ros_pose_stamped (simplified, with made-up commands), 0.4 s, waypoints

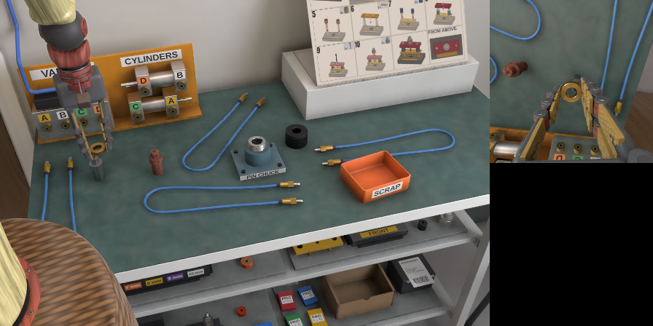R 547 -242 948, 0 -1 -100, 5 100 -1, 34. Camera -434 -155 1651, 70 -32 -64, -44 -90 -3
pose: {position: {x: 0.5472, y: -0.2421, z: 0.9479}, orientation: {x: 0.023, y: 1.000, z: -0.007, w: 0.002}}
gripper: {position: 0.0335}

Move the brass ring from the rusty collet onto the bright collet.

pose: {position: {x: 0.5520, y: -0.2278, z: 0.9367}, orientation: {x: 0.023, y: 1.000, z: 0.000, w: 0.004}}
gripper: {position: 0.0003}
